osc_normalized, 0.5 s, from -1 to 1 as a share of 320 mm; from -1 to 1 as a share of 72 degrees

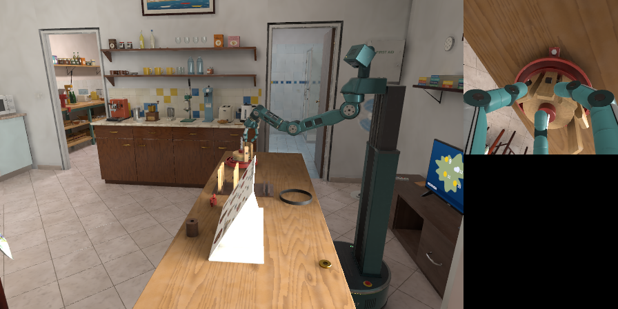R 690 -264 172, 17 -11 -98, -52 84 -18, 42, tips 0 -29 152, 25 15 153, -25 15 152. Base. Camera 503 1736 635, 15 -95 -28, -99 -15 0

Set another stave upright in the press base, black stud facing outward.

[0.066, 0.049, 0.203, 0.303, -0.284, -0.255, 0.40, 0.000, 0.000, 0.000, 0.000, 0.000, 0.000, 0.000, 0.000, 0.000, 0.000, 0.000, 0.000]
